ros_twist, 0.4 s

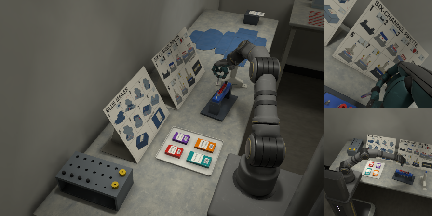R 333 -507 189, 1 0 -100, 93 -38 1, 2, tips 15 28 90, 15 48 91, 6 38 53. Base. Camera 104 736 991, 30 -72 -63, -92 -40 2

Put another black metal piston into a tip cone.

twist: {linear: {x: -0.045, y: -0.091, z: -0.046}, angular: {x: -0.01, y: -0.02, z: 0.03}}
gripper: {position: 0.000}
thumb: {thumb_x: 0.000, thumb_y: 0.000, thumb_z: 0.000}
index: {index_x: 0.000, index_y: 0.000, index_z: 0.000}
middle: {middle_x: 0.000, middle_y: 0.000, middle_z: 0.000}
cmd_vel: {linear: {x: 0.000, y: 0.000}, angular: {z: 0.000}}
